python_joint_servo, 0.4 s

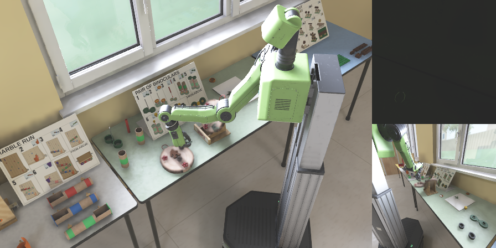R joints 31 -10 61 -114 -77, 451 -90 119, -37 -51 -77, -14 86 -50, 1, tips 15 36 125, 16 58 126, 7 45 63, -10 43 56. Torso joints 782. Base. Camera 182 1133 1480, 16 -70 -70, -98 -17 -6
arm.servo_j([0.543, -0.177, 1.061, -1.988, -1.347])
arm.gripper.move(0.001)
arm.move_thumb(0.015, 0.036, 0.125)
arm.move_index(0.016, 0.058, 0.126)
arm.move_middle(0.007, 0.045, 0.063)
arm.move_ring(-0.010, 0.043, 0.056)
torso.move(0.782)
base.move(0.000, 0.000, 0.000)

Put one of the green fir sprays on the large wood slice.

arm.servo_j([0.653, -0.171, 0.715, -1.998, -1.880])
arm.gripper.move(0.000)
arm.move_thumb(0.017, 0.046, 0.121)
arm.move_index(0.018, 0.047, 0.122)
arm.move_middle(0.007, 0.045, 0.062)
